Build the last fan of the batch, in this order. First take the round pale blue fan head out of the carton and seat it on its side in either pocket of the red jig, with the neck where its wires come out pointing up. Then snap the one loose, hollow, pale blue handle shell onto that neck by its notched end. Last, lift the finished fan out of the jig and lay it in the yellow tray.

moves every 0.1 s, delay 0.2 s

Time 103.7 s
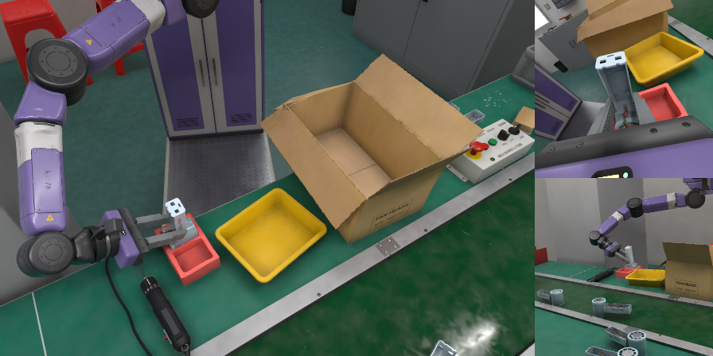C550 R454684372566550556555518419035e404610409

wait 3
R500499500500500500540
R500499500500500500540
R501499501500500500540
R501499501500500500540
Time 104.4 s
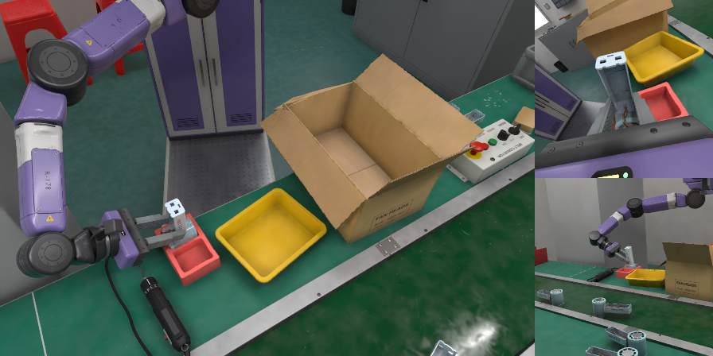C550 R454684372566550556555518418035e404611409

R500499501500500500540
R500498501500500500525
hold
hold
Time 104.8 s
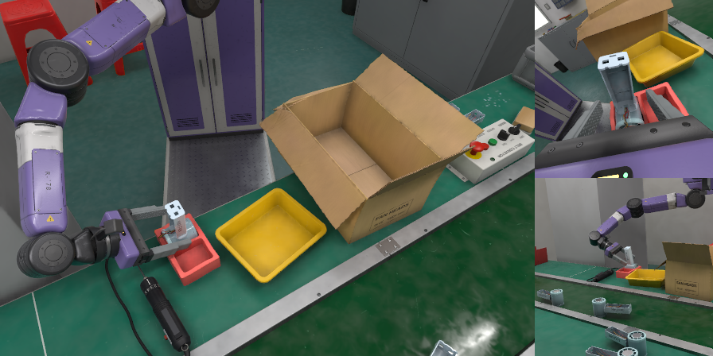C550 R454684372566550556555518419095e404611409

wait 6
R500499500500502500505
R500500500499504501508
R500500500498506502500
R500499500498509502500e478497516
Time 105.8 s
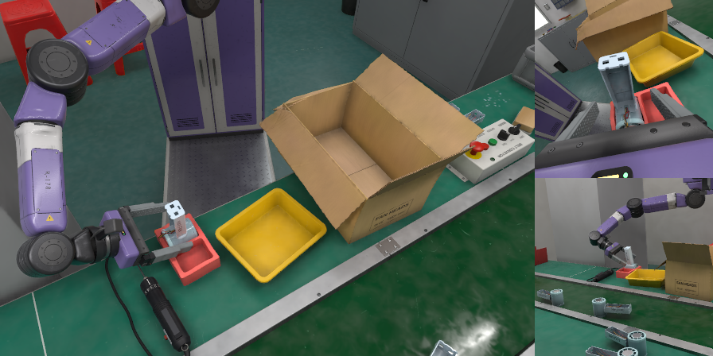C550 R454684372567550555554518418103e403611410

R499499500498513503500
R498500499497515503500
R498500498496516504500
R498500499497517504500
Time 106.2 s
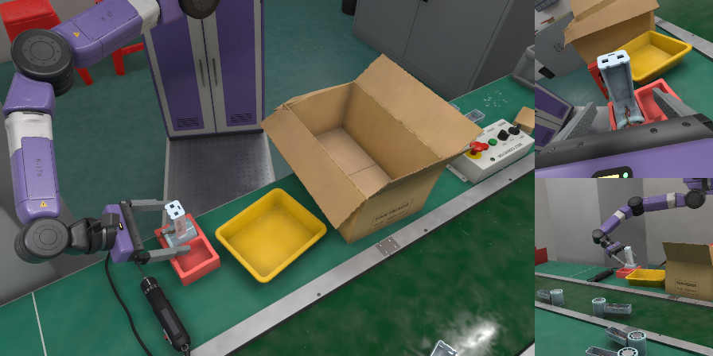C550 R454685372572553544541518411108e394608416

R498500499497517504500
R497500499497517505500
R497500500497517505500
R497500500497517505500
